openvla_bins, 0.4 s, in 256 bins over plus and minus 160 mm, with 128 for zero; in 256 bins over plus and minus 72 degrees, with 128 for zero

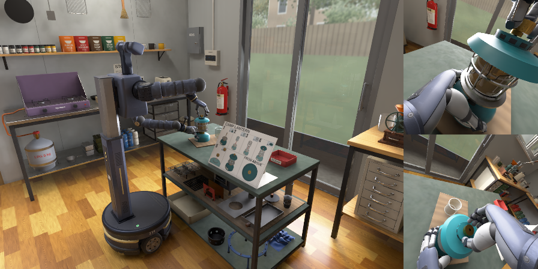R 1 -155 1990, 1 94 35, 100 -1 -2, 37, tips 15 21 125, 21 73 125, 4 72 125, -13 73 122, -28 75 109. L -8 7 2053, 78 62 -7, -34 33 -88, 96, tips 16 19 120, 21 -112 121, 4 -114 122, -12 -111 119, -28 -103 103. Base. Camera 1503, -1 -94 -35

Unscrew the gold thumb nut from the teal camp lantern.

128 128 128 129 201 155 66 128 133 128 128 124 128 128 125 128 128 123 128 129 123 128 128 128 128 128 128 128 255 128 128 128 128 128 128 128 128 128 128 128 128 128 128 128 128 128 128
